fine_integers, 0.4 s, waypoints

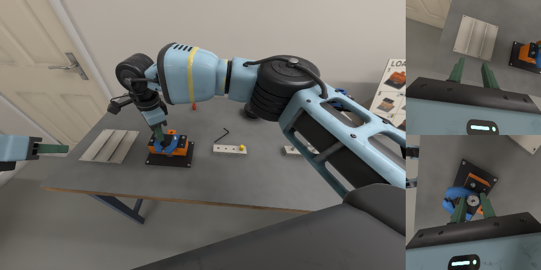R 540 54 105, -1 1 -100, 93 36 0, 31. L 497 313 160, 57 -15 -81, -26 -97 -1, 38. Base. Head -14 47. Camera 193 -19 446, 66 -16 -73, -24 -97 0
54040,5400,10462,-17764,-25777,-99,3062,49745,31274,15978,28957,-3850,9396,3811,0,0,0,-2403,8202

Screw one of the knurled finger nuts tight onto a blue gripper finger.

53987,5471,10430,-5496,-30880,-161,3061,49755,31291,16024,28952,-3850,9404,3811,-56,51,-3,-2238,8090
